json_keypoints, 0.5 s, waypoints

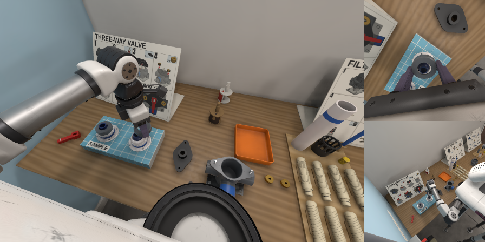R 484 231 942, 0 0 -100, -68 -74 0, 56. Base. Camera 243 21 1334, 60 18 -78, 28 -96 0
{"arm": {"points": [483.5, 231.7, 1061.7, 509.8, 259.2, 941.8, 458.4, 203.5, 941.7]}, "base": [0.0, 0.0, 0.000]}

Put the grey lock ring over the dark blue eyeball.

{"arm": {"points": [472.5, 252.5, 1044.8, 494.2, 278.9, 924.9, 451.1, 227.2, 924.6]}, "base": [0.1, 0.0, 0.000]}
